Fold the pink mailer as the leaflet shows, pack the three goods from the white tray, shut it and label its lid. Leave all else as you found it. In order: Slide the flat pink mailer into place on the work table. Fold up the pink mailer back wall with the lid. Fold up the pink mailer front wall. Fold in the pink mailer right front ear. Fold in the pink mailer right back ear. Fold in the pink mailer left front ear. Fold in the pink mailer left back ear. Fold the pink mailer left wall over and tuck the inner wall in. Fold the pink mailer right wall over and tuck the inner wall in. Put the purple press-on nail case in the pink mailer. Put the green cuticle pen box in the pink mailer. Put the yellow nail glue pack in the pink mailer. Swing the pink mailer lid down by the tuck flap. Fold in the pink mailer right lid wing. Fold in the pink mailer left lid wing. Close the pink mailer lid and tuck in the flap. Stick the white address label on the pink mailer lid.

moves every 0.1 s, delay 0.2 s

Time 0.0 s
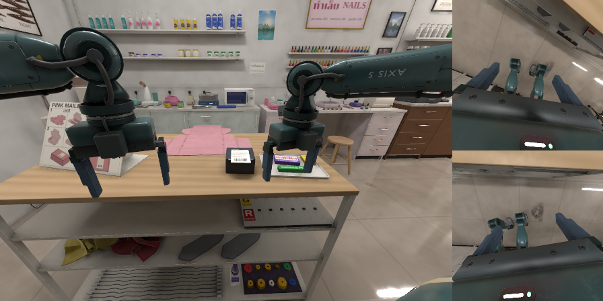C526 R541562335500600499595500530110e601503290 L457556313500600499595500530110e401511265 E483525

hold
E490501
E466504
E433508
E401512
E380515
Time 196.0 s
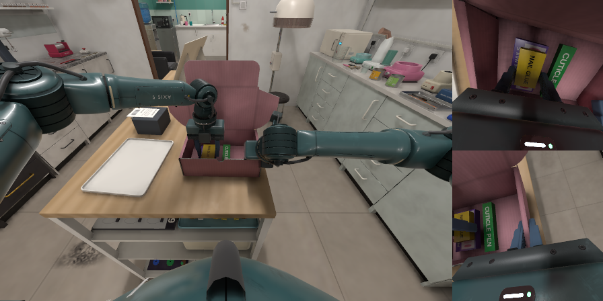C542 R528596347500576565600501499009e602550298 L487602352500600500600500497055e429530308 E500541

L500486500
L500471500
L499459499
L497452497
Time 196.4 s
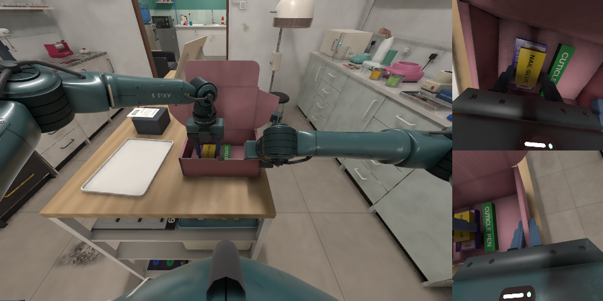C542 R528596347500576565600501499009e602550298 L487599352500600500600500497056e429529308 E500541

L490452493
L482454490499500500503e484476487
L476458489498497498500e479478485
L475460490497493497500
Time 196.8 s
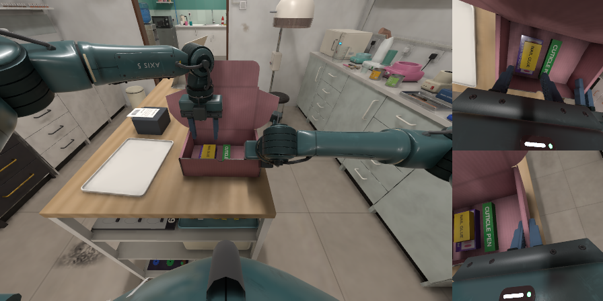C542 R528596347500576565600501499009e602550298 L485579351500600501600500497056e426520305 E500541

L479468494495489495500
L483474499493486494497
L486478502492485493500
L488479503493485493497
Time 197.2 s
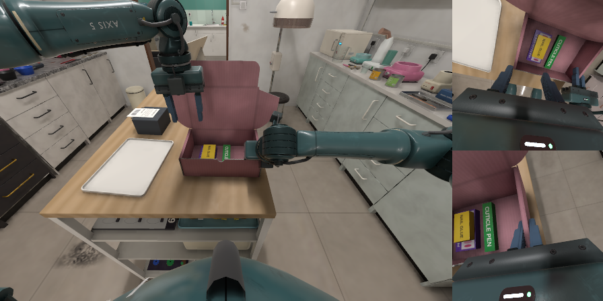C542 R528596347500576565600501499009e602550299 L475562347505600496600495507059e417513299 E500541

L489481503493485493500
L489481503493485493500
L489481503493485493500
L489480504493485494497
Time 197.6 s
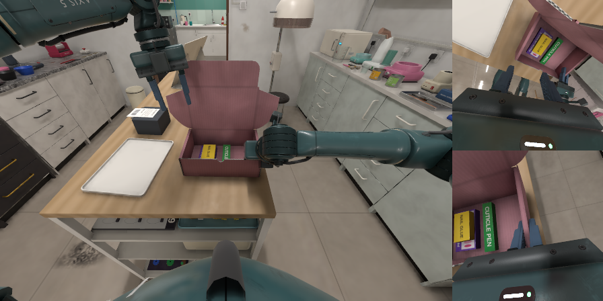C542 R528596347500576565600501499009e602550298 L469553348517598488594487530055e414512297 E500541

L489480504493485493500
L490481504494485493500
L491482505493485493500
L493483506493485493500
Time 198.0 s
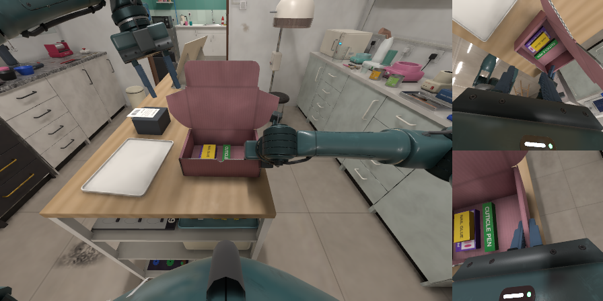C542 R528596347500576565600501499009e602550298 L464544350530594483583483553052e412512296 E500541

L497486509493485494500
L500489511493485494500
L503491512493485493500
L504493513494485493500
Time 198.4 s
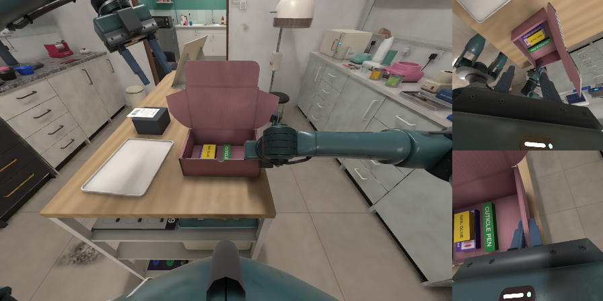C542 R528596347500576565600501499009e602550299 L461537353544588482566481572052e413512296 E500541

L507494515494485493500e507500503
L509494515493485493500
L508494516493485493500
L508496516494485493497
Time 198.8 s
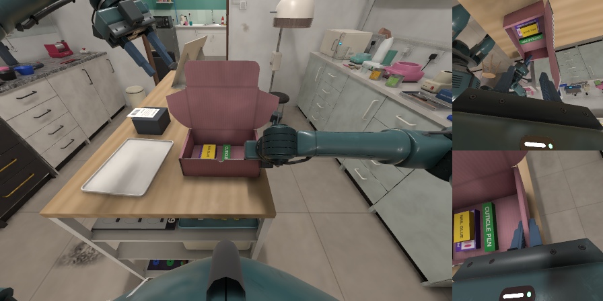C542 R528596347500576565600501499009e602550298 L463533359557581485546484587052e416513298 E500541

L509497517494485493500
L511498517493485493494
L516502516494485493500
L520508514495487494492
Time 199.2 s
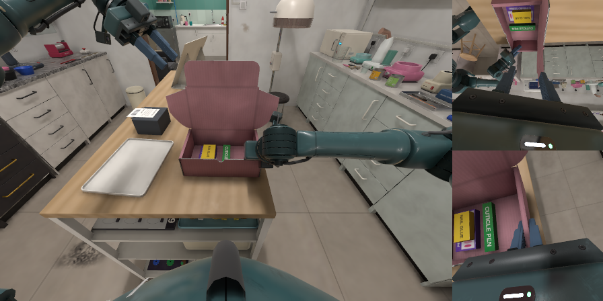C542 R528596347500576565600501499009e602550298 L467531366568573491523490597049e419515300 E500541

L521514508497492496500
L522517503499497499495
L519516501
L516514501500500500500
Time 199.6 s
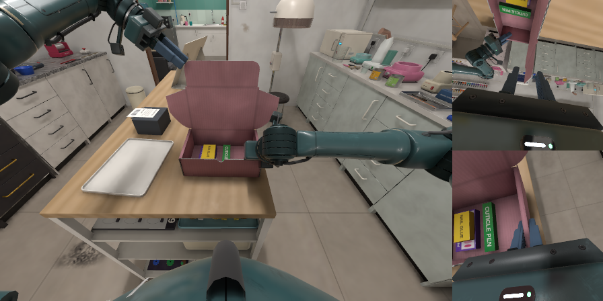C542 R528596347500576565600501499009e602550298 L475535371574567499504497600035e419518302 E500541

L508507500
hold
L499500500
L500500500500500500470
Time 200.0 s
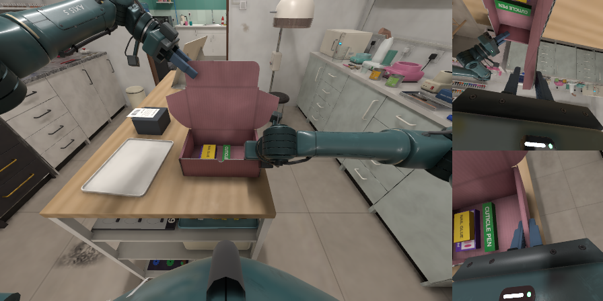C542 R528596347500576565600501499009e602550298 L482540372574567499504497600030e419520302 E500541

hold
L500500500
hold
hold
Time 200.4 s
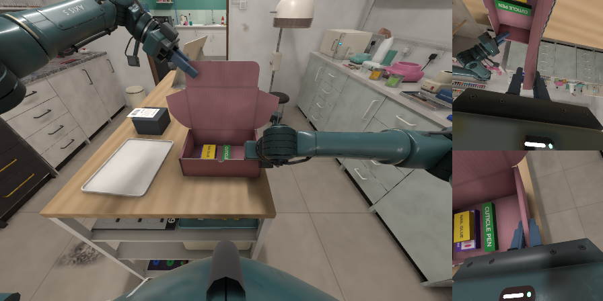C542 R528596347500576565600501499009e602550298 L482540372574567499504497600017e419520302 E500541

hold
hold
hold
L500501499505500500500
L500501497511500500500
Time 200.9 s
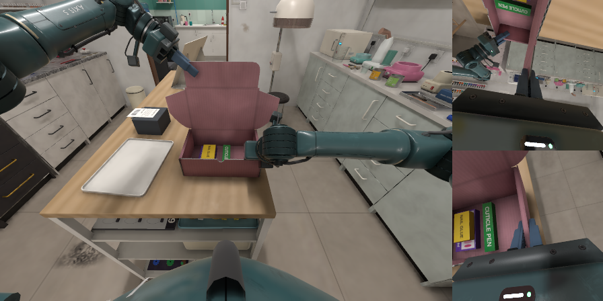C542 R528596347500576565600501499009e602550298 L482540372574567499503497600002e419520302 E500541

L499501495515501500500
L499502495517501500500e472498484
L499502496518500499500e473499483
L499502496519500499500
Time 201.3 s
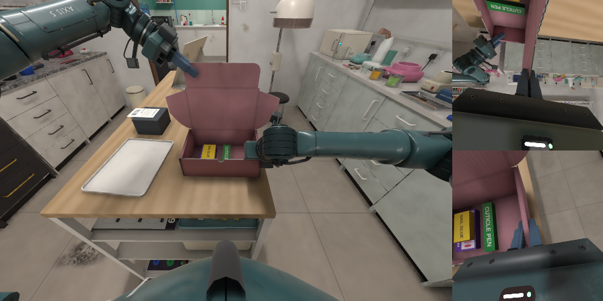C542 R528596347500576565600501499009e602550299 L482540370575566509503483599002e411520299 E500541

L499503497520500500500
L499503497520500500500
L499503497519500499500
L498504497519500499500
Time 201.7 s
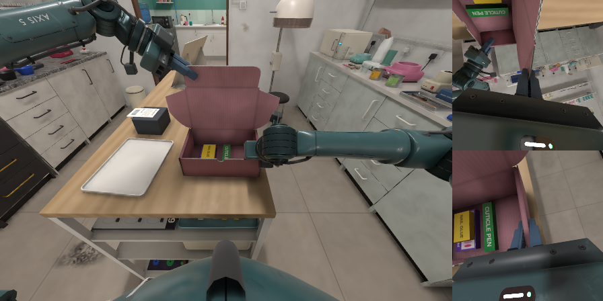C542 R528596347500576565600501499009e602550299 L482541368575561526503457590002e400520292 E500541

L498504497520501500500
L499504497519500500500
L499504498519500500500
L498504498519500500500
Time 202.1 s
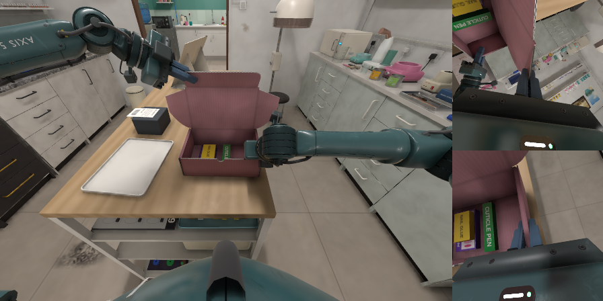C542 R528596347501576565600500499009e602550299 L482542366576550542503433575002e392523286 E500541

L498504499519500499500
L498505499519500499500e492504492
L498505499520500500500e493504493
L498505500519500500500e496501495
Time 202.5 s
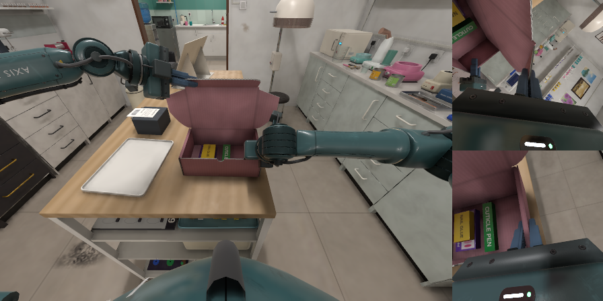C542 R528596347501576565600500499009e602550299 L482544364576536554502416553002e387527282 E500541

L499504500519500500500
L499504500519500500500
L499504500520500500500
L498504500520500500500
